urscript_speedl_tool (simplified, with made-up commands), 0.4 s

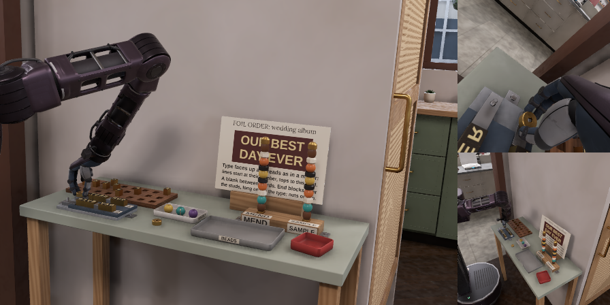R -383 431 1389, 0 100 -1, -85 0 53, 17, tips 13 25 104, 20 54 105, 5 54 105, -8 36 47, -18 35 43. Base. Camera 462, 1 21 98, 100 -5 0

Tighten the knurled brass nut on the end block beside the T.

speedl(in_tool([0.000, 0.001, 0.000, 0.00, 0.00, -0.43]), a=5)
rq_move(197)
set_thumb([-0.006, -0.045, 0.012])
set_index([0.004, 0.022, 0.005])
set_middle([0.000, 0.023, 0.006])
set_ring([0.000, 0.000, 0.000])
set_little([0.000, 0.000, 0.000])
set_base([0.000, 0.000, 0.000])
